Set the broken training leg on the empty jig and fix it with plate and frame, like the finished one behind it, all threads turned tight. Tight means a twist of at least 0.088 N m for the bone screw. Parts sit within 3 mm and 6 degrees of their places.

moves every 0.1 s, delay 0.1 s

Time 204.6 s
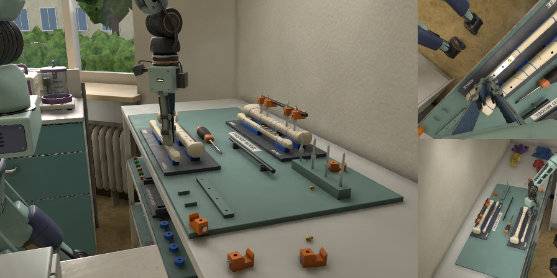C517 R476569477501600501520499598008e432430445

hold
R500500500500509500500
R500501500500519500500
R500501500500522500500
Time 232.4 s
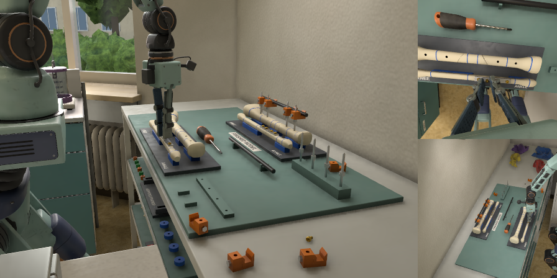C517 R471568491501600501571500430016e431425461

R500500500500441500500
R500500500499441500500
R500500500499441500500e505500495
R500500500500441500500
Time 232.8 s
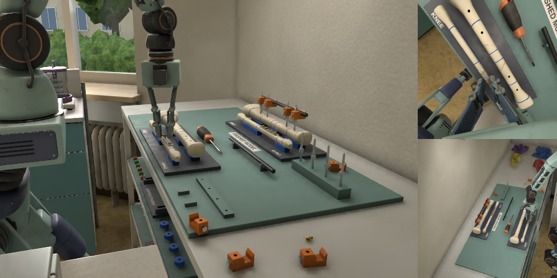C517 R471568490501600501599499512016e434425457

R500500500500442500500
R500499500500441500500
R500499500500441500500
R500500500500441500500
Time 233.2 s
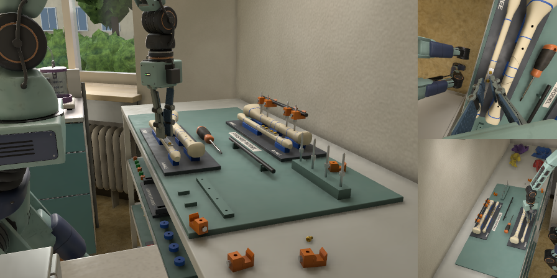C517 R471568491501600501553499585016e437425453

R500501500499445500491
R500500500500466500500
R500500500500488500500
hold
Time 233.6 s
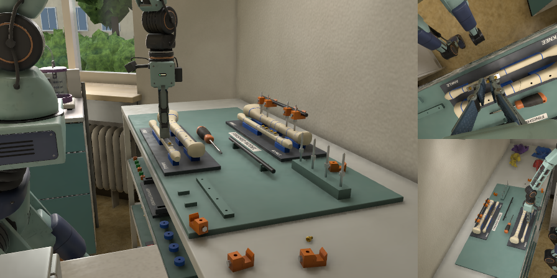C517 R471568491501600501482499598010e441426450

R500500500500505500500
R500500500500525500500
R500500500500547500500
R500500499500557500500
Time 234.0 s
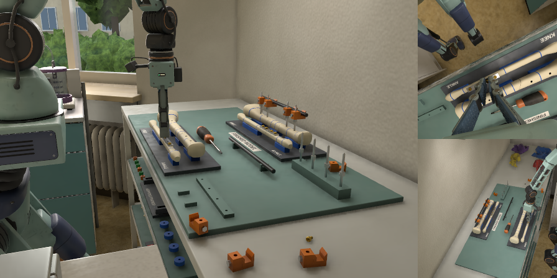C517 R471568491501600501497499600008e440426451

R500500499500559500500
R500500499500559500500
R500500499500559500500e490499511
R500500499500559500500
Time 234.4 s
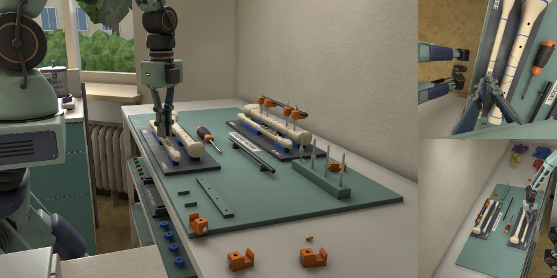C517 R471568491501600501575499566008e437425454

R500500499500560500500
R500500499500559500500
R500500499500558500500
R500500499500558500500
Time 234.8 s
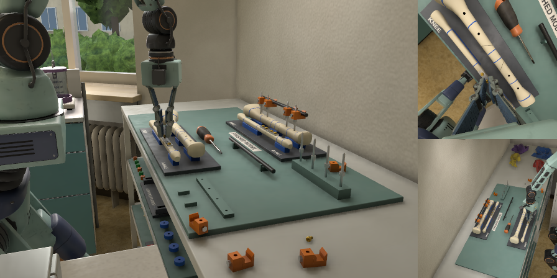C517 R471568491501600501599499483008e433425458

R500500499500558500500
R500500499500560500500
R500500500500560500500
R500500500500559501500
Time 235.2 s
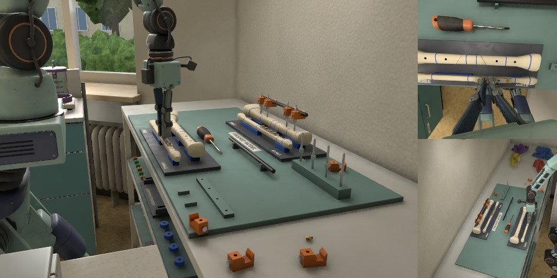C517 R471568491501600501549500413008e430425462

R500500500500558501500e490502513
R500501500500559500500
R500500500500559499500
R500500499500559500500
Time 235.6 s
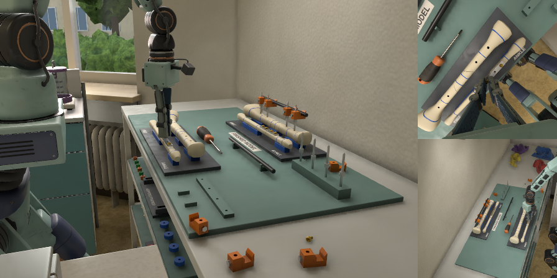C517 R471568491500600501462501407008e426426467

R500501500500559500500
R500501500500559500500
R500500500500559500500
R500500500500559500500
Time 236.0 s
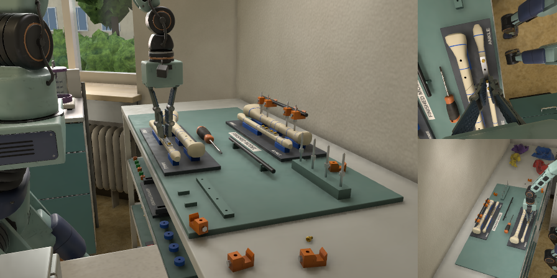C517 R471568491500600501404501471008e422428472

R500500500500558500500
R500501500500560500500
R500500500500556500500
R500500500500534500500
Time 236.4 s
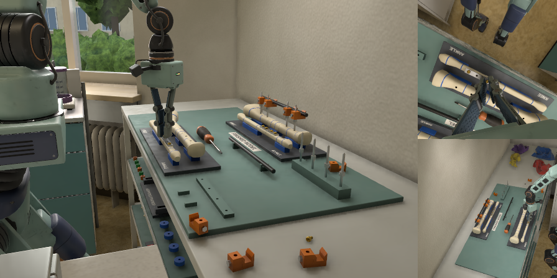C517 R471568491500600501418500557008e417430479

hold
hold
R500500500500500500500
Re497502503
